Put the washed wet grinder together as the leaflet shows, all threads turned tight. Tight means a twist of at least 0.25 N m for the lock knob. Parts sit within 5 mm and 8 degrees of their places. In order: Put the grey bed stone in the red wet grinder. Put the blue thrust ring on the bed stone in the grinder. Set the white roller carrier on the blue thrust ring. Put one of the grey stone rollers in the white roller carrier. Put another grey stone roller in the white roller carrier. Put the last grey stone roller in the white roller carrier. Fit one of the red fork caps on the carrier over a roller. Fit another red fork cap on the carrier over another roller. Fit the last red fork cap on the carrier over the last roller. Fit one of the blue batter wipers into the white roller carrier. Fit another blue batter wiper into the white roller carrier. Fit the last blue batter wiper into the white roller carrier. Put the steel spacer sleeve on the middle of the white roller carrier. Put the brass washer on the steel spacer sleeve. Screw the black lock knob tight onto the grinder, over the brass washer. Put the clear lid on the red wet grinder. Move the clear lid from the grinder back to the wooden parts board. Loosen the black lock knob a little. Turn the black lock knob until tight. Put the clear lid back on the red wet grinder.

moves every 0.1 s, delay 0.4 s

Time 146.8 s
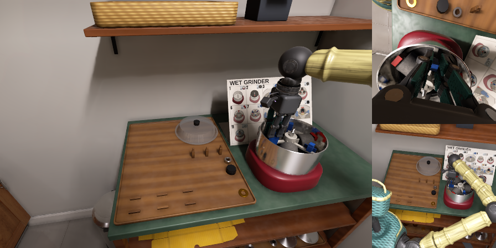C534 R574593375500600500491500600014e652523284 E508534

R499504500
R499504500e502505501
R500504500
hold
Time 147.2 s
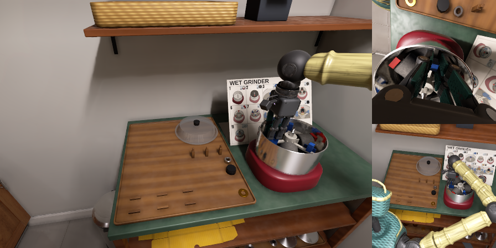C534 R574596375500600500491500600014e652524284 E508534

R499500500
hold
hold
R499500500500500500513
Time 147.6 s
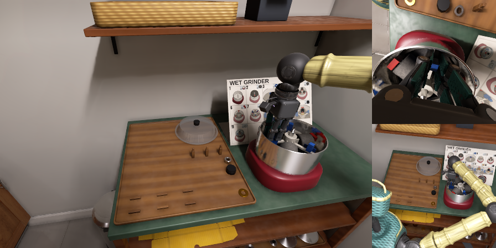C534 R574598375500600500491500600014e653525285 E508534

hold
hold
hold
hold
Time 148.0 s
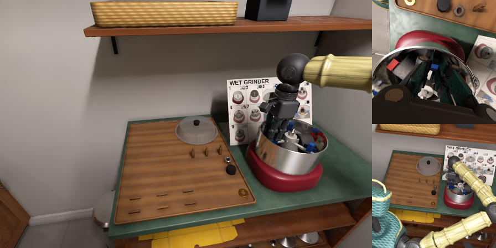C534 R574598375500600500491500600014e653525285 E508534

hold
R499489500500500500514
R497477501500501500500
R490469502500506500500
R483469503500512500500e486483505
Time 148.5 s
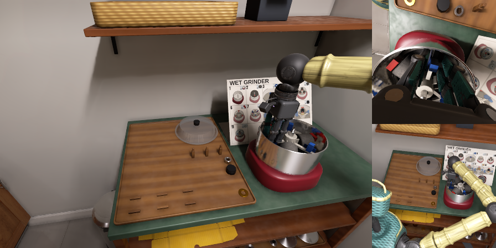C534 R574598375500600500491500600027e653525285 E508534

R473479505500519500500e481483511
R466493507500524500500e476483517
R465506507500527500500e475485520
R467515506500529500500e476488519
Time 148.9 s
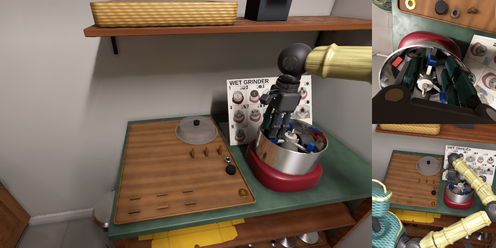C534 R572589375500600500496500600041e651521285 E508534

R471521505500530500500e477490518
R474525505501530500500e479493517
R477529505501529500500
R480533503500529501500
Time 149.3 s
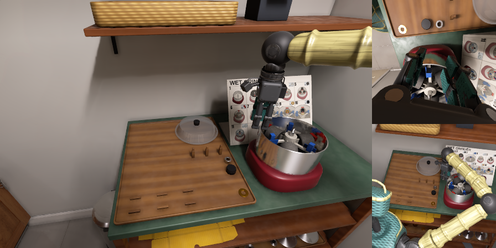C534 R559585378500600500530500596041e641513291 E508534

R484538503500529501500e483500516
R487541502501527500500e485504517
R491541501501518500500e489508515
R494537501501509500500e493510513
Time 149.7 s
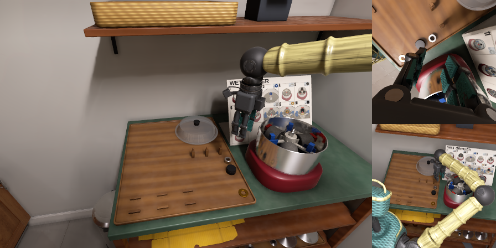C534 R547596381501600500569500573041e631510299 E508534

R497528500
R499519500
R500509500
hold
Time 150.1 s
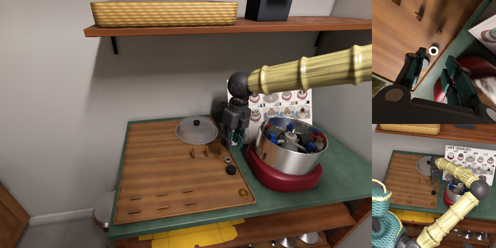C534 R542614382501600500591500542041e624511307 E508534

R500500499
hold
hold
hold
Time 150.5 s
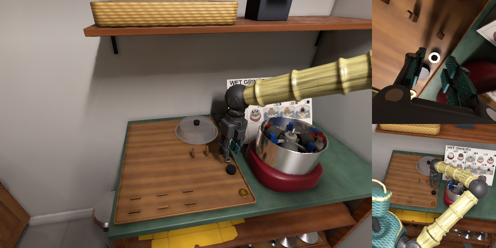C534 R541623382500600500592499539041e623514310 E508534

R500507501
R500515502
R500519502
R500518500e501510507
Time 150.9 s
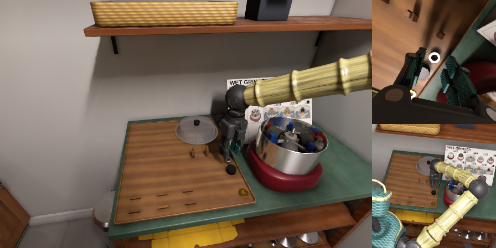C534 R541623382500600500592499540041e623514310 E508534

R500512499e501508505
R500508500500500501500
hold
R499501500500500500500
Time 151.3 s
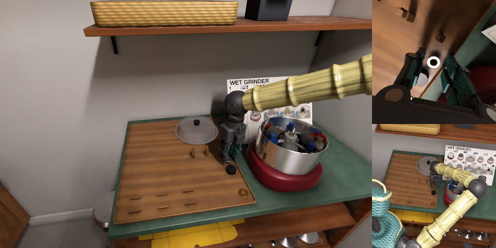C534 R541629382501600500592499540041e622516312 E508534

hold
hold
R500499500500500500460
R500499500500500500460
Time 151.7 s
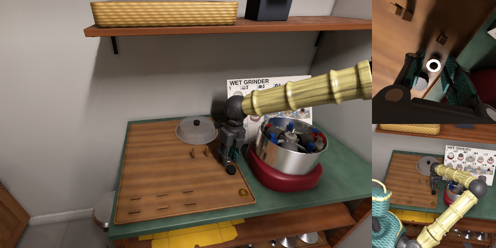C534 R541633382500600500592500540041e622518313 E508534

R500500500500500500460
R500500500500500500470
hold
hold
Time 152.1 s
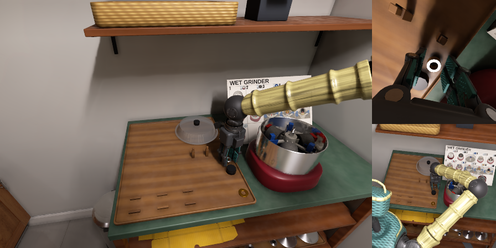C534 R541633382500600500592500540041e622518313 E508534

R500487500
R500472500
R502456500e506484484
R506446499e509483479
R513440499e512481475
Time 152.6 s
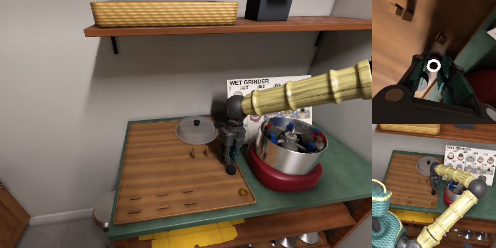C534 R541632382500600500592500540025e622518313 E508534

R519438498e514482472
R527441497e517485470
R536447496e521489468
R546454495e525494467
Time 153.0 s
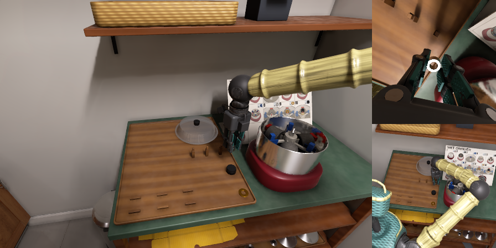C534 R543615382500600501592500540025e625511306 E508534

R553461495e527500467
R558472494e528506468
R559483494e528510470
R553495495e525512476
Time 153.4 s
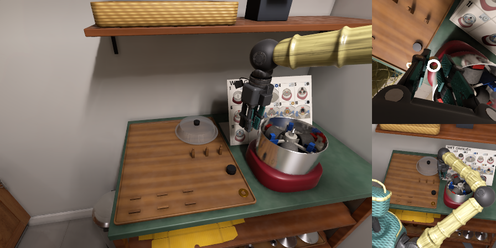C534 R554590381500600501592500540025e633505293 E508534

R543506495e520513482
R527514497e513511490
R512515499e507508498
R503510500
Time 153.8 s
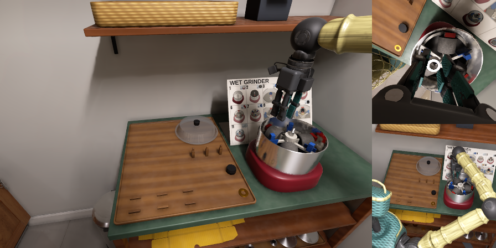C534 R581576378499600501592501540025e645507278 E508534

hold
hold
hold
R501505500
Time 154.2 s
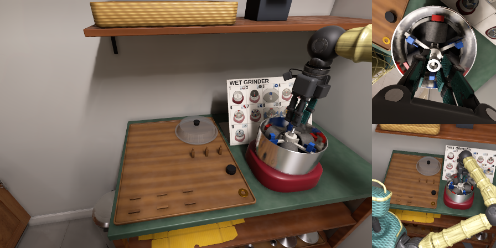C534 R592582377500600500592500540025e652512273 E508534

R501510499
R500513499
R499513500
R499515500
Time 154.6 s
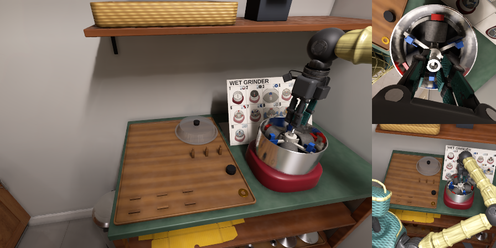C534 R592582377500600500592500540025e652512273 E508534

R499516500
R500512500e502507503
R500508500
hold
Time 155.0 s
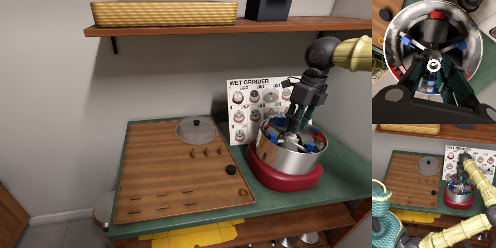C534 R592587377500600500592500540025e653514274 E508534

hold
R499500500500500500517
hold
hold
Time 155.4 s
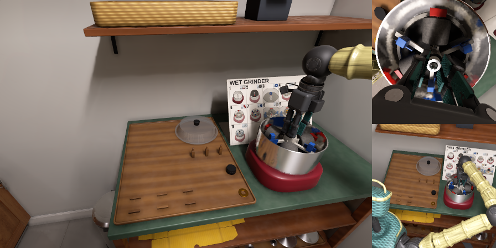C534 R592593377500600500592500540025e653516275 E508534

hold
hold
hold
R499487499
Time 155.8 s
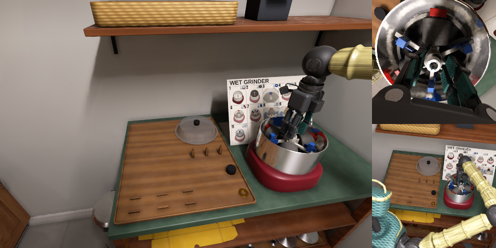C534 R592593377500600500592500540042e653516275 E508534

R496475498500499500500
R487469492500494500500
R476471484500488500500e497491495
R464483476500480500500e498495498
R456496470500472500500e497497501
R454507469499469500500e497500505
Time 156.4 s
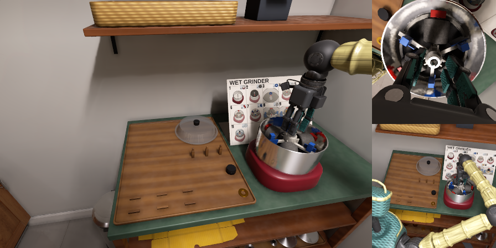C534 R591588376500600500592500540042e652514273 E508534

R456514470499468500500e497502509
R459521473499467500500e497505513
R462526474500467501500e496507515
R464533475499468501500e496510518
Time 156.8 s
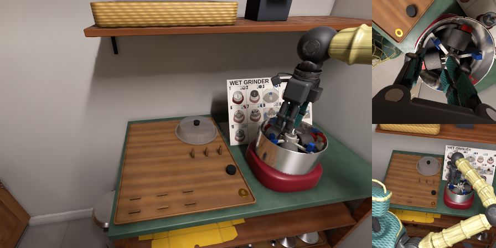C534 R577580367500600501576500565042e651511272 E508534

R466538477499468501500e494512522
R470547481500470501500e494516525
R476553484500473501500e494519527
R485551489500483500500e495519524
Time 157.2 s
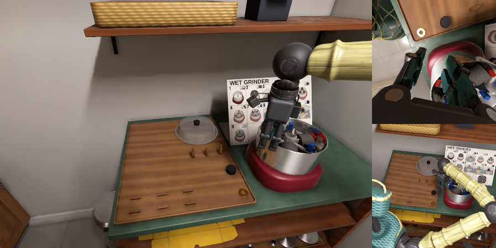C534 R559589354501600500536499593042e650512277 E508534

R492544494500493500500e496517519
R496533497
R498523499500500501500
R499512499
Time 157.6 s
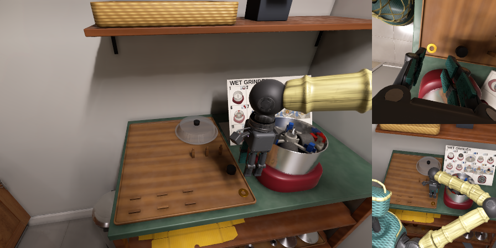C534 R546608346500600500492500600042e647518288 E508534

hold
hold
R501507500
R501516501
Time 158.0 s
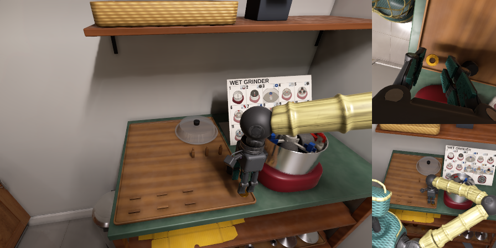C534 R544623344500600500486500599042e645523294 E508534

R501519501e500510507
R500518500e500510507
R500514499e500506505
R499509499e500504504
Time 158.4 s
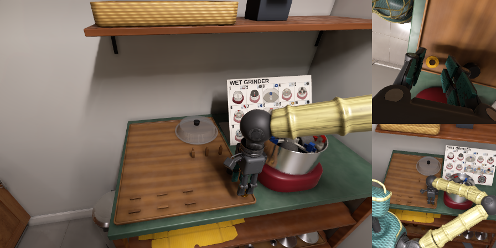C534 R544626344500600500486500599042e645524295 E508534

R499504500
hold
R500500500500500500497
hold
